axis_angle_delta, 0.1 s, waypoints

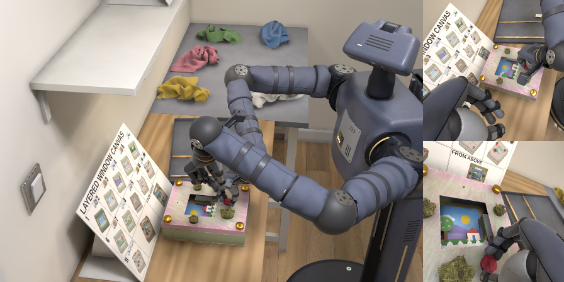R 471 -30 86, 0 0 -100, 59 -81 0, 21, tips 15 28 124, 24 64 125, 6 65 126, -10 43 57, -21 41 52. L 529 192 345, -36 14 -92, -45 84 30, 4, tips 15 -37 125, 24 -56 125, 6 -56 125, -10 -40 67, -22 -39 60. Base. Camera 664 1133 1165, -10 -80 -59, -99 14 -2

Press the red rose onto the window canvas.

right position: 0.0 0.0 0.0; rotation: -0.04 0.72 -0.69 0.5; gripper: 2.6; thumb: 0.0 -0.3 0.0; index: 0.0 0.3 0.0; middle: 0.0 0.3 0.0; ring: 0.0 0.0 0.0; little: 0.0 0.1 -0.1
left position: 0.0 0.0 0.0; rotation: -0.65 -0.16 -0.74 0.3; gripper: 0.5; thumb: 0.0 0.0 0.0; index: 0.0 0.0 0.0; middle: 0.0 0.0 0.0; ring: 0.0 0.0 0.0; little: 0.0 0.0 0.0
base: 0.0 0.0 0.1
